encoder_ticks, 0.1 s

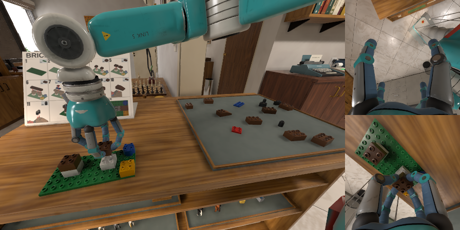R joints 81 29 -83 93 -97 78 12, 430 -49 895, 1 1 -100, -37 -93 -2, 25, tips 0 -18 123, 19 0 122, 0 20 122, -19 0 122. L joints 127 89 -80 108 -47 114 -35, 305 327 1307, -1 0 -100, 0 -100 0, 126, tips 0 73 123, 73 0 123, 0 -73 123, -73 0 123. Torso joints 477. Base. Head -35 28. Camera 151 -53 1099, 72 -51 -46, -58 -82 0
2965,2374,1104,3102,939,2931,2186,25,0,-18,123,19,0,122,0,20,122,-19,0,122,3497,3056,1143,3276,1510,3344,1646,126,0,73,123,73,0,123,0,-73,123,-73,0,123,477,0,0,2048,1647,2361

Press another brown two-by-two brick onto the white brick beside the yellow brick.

2965,2374,1104,3103,939,2931,2186,10,0,11,102,-19,0,92,0,-21,90,19,0,91,3497,3056,1143,3276,1510,3344,1647,126,0,73,123,73,0,123,0,-73,123,-73,0,123,477,0,0,2048,1648,2361
